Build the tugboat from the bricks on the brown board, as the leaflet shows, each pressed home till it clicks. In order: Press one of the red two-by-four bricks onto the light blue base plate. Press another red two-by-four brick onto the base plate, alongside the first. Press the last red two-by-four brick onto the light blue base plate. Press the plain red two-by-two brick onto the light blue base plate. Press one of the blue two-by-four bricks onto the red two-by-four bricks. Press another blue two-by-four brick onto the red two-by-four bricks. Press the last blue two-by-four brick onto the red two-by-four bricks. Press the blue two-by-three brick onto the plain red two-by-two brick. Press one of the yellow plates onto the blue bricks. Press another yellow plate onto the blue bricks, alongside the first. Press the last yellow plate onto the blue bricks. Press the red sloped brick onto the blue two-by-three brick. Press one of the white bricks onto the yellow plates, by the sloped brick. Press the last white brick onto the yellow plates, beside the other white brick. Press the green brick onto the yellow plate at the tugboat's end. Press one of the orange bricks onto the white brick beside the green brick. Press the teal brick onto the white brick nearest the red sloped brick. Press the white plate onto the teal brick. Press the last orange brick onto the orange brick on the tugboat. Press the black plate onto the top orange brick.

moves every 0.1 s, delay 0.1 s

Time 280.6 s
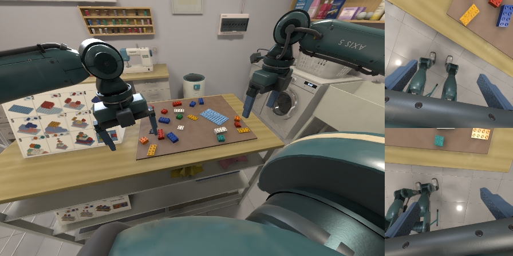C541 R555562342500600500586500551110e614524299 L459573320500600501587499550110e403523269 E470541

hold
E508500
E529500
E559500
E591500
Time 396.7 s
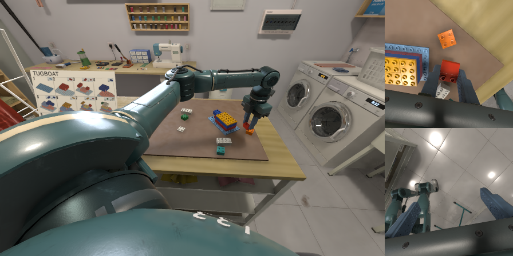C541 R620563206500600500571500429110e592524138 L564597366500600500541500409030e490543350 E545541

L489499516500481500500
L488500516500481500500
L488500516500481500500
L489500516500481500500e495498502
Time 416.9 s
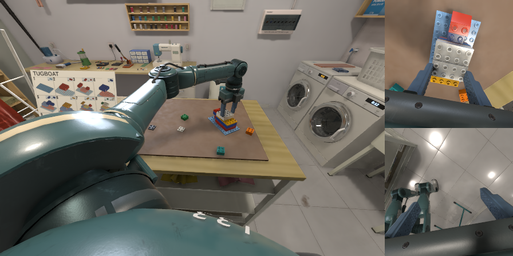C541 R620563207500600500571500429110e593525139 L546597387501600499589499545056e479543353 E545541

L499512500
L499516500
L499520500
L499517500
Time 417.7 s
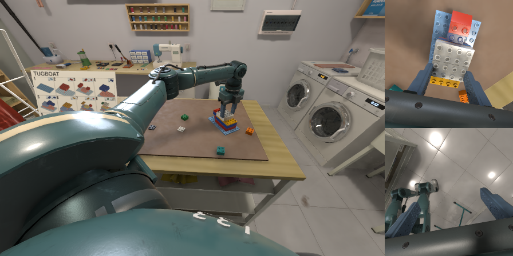C541 R620563207500600500571500429110e593525139 L546598387502600500589498545056e478544353 E545541

hold
hold
L500501500499500501510
L500501500499500501508
hold
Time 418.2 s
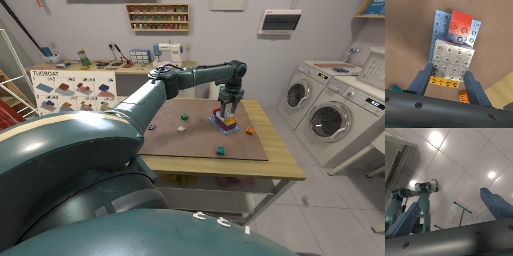C541 R620563206500600500571500429110e593525139 L546598387501600500589499545066e479544353 E545541

hold
L498493500500499500500
L495483502500498500500
L484481505500496500500
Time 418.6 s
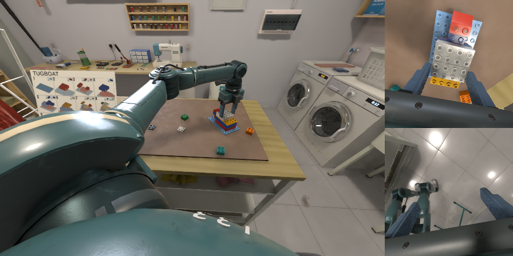C541 R620563206500600500571500429110e592525138 L546596387501600499589500546064e478542353 E545541

L467491509500494500500e470494504
L454500513500493500465e460496504
L451505514500492500500
L451507513500492500500
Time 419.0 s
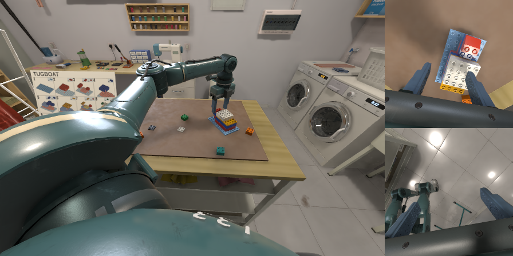C541 R620563206500600500571500429110e593525138 L531593392501600500584499554055e463541355 E545541

L452506513500492500500
L451506514500492501500
L451506514500492501500
L452508514500493501500
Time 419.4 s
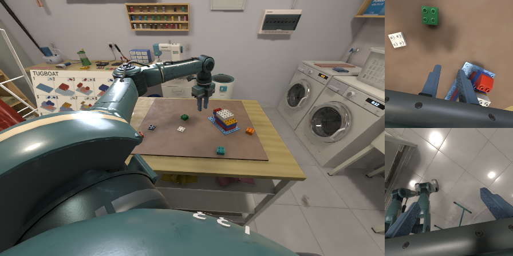C541 R620563206500600500571500429110e593525138 L510595398501600500577500564029e447543353 E545541

L454511513500493500500
L462516510500493500500
L478521506500495500500
L491519503500497501500
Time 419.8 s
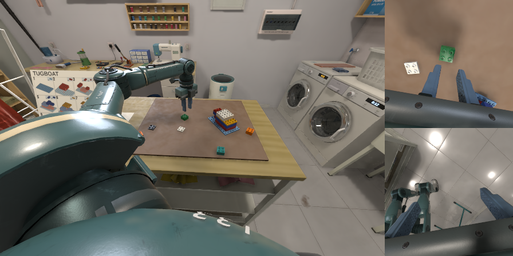C541 R620563206500600500571500429110e593525138 L492601403501600500570499571029e438545351 E545541

L497510501
hold
hold
hold
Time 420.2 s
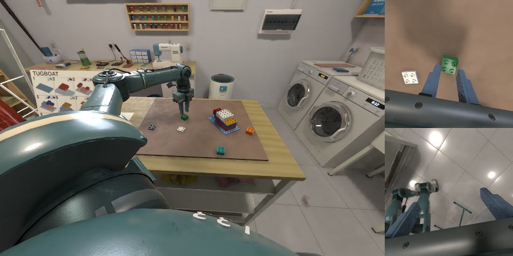C541 R620563206500600500571500429110e593525139 L491605404500600500569500572029e438546350 E545541

L501505500500501500500e500496500
L501510500e502498501
L501511500e503503501
L500510500
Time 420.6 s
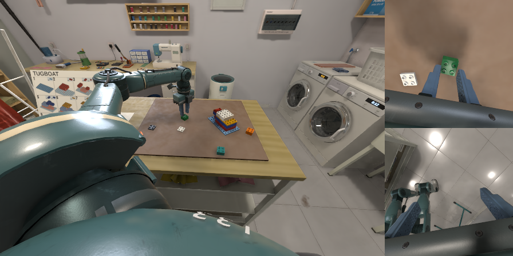C541 R620563206500600500571500429110e593525138 L491608404500600500570500572029e438546351 E545541

L500507500
L500505500
hold
hold
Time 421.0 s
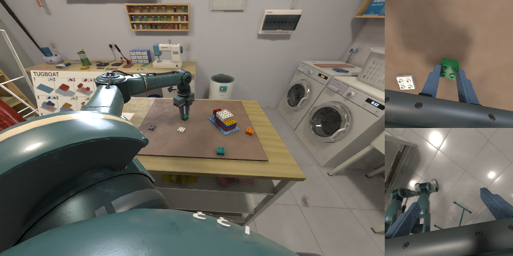C541 R620564206500600500571500429110e592525138 L491611404500600500570500572029e439547351 E545541

L500500500500500500470
hold
hold
hold
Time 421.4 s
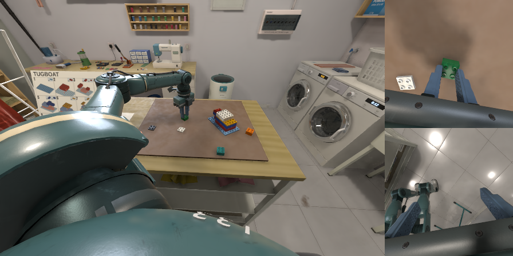C541 R620564206500600500571500429110e592525138 L491611404500600500570500572024e439547351 E545541

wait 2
Re501506501 L502487499500501500500e499501500
L507475498500502500500
L521472492500504500500
L536476486500506500500
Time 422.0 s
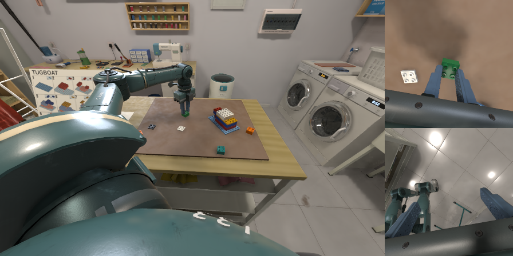C541 R620562206500600500571500429110e593525139 L495601402500600500572500570024e440545351 E545541

L544480483500507500500
L546481482500507500500
L546481482500506500500
L546481482500506500500e531489504
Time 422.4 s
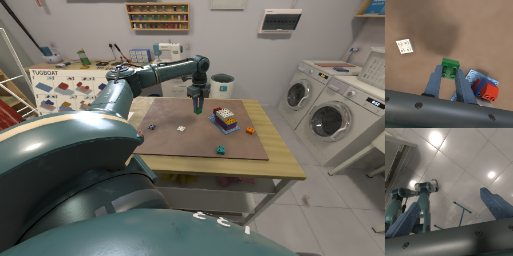C541 R620562206500600500571500429110e593525139 L514593394500600500578500562024e451543354 E545541

L546481482500506500500e532490503
L545481482500506500500e535493502
L545482482500507500500e537492500
L546483482500507499500e538491498
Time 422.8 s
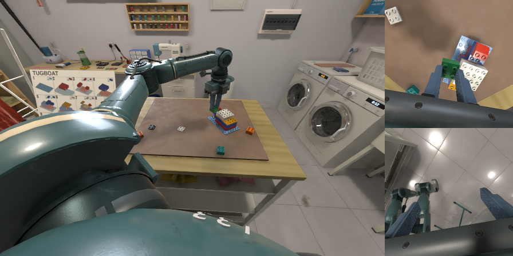C541 R620562206500600500571500429110e593525139 L534585386500600500584500554024e466539354 E545541

L545491482500506499500e537494496
L540502484500506500500
L526515490500505500500
L511522496500503500500
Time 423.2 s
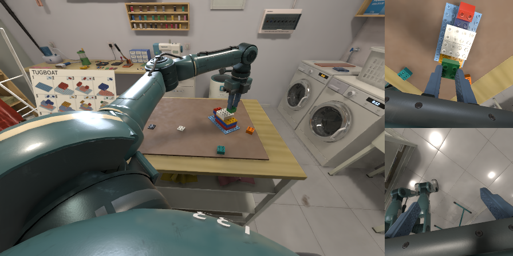C541 R620562206500600500571500429110e593525139 L550584379500600500588500547024e480538353 E545541

L502517500
hold
hold
hold
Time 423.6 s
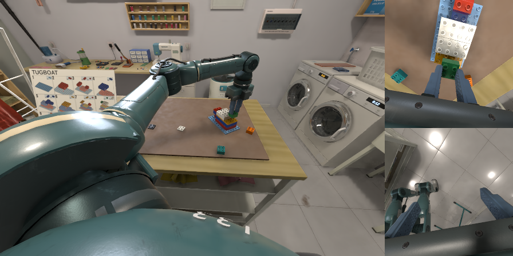C541 R620562206500600500571500429110e593525139 L551589379500600500589500546024e480540353 E545541

L499504500500501500500
L498509500
L498512501
L499511501
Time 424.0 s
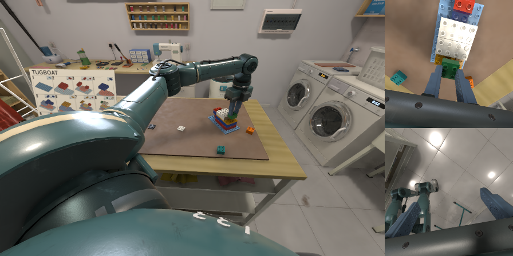C541 R620562206500600500571500429110e593525139 L550592379500600500589500545024e480541353 E545541

L499509501500500499500
L499507501
L500506501
L500505500
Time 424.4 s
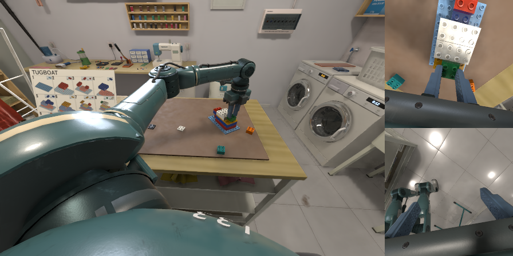C541 R620562206500600500571500429110e593525139 L550595380501600500589499545024e479543353 E545541

hold
hold
L500506500
L500511500
L500515500
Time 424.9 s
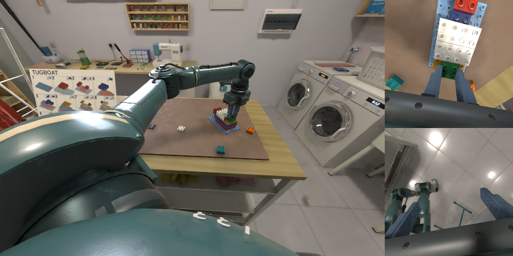C541 R620562207500600500571500429110e593525139 L550596380501600501589499545024e479544353 E545541

L500517500
hold
L500515500
L500509500
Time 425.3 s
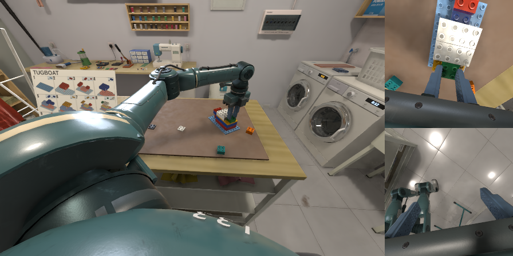C541 R620562207500600500571500429110e593525139 L550597381502600501589498545025e480544354 E545541

L500502500
L500500500
hold
hold
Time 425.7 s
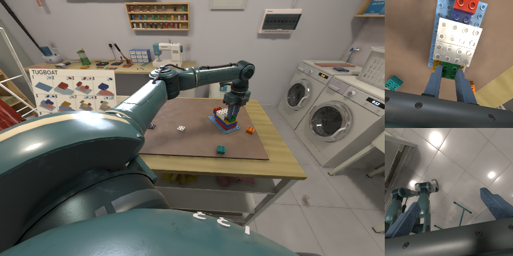C541 R620562206500600500571500429110e593525139 L550596380501600501589499545024e479544353 E545541

L500500500499500500510
L500500500499500500508
hold
hold
